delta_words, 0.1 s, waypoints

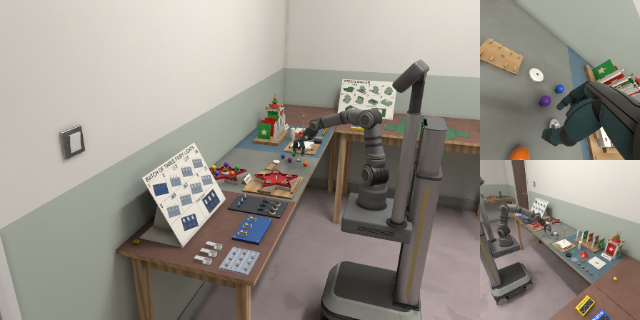R 324 793 2111, 0 100 -1, -65 0 76, 24, tips 12 14 104, 12 65 105, 6 36 62. Base. Camera 1640, 0 37 93, 100 1 0

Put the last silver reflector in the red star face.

R right 13 down 10 away 39 tipaway 0 open 1t500500500i500500500m500500500 B500500500
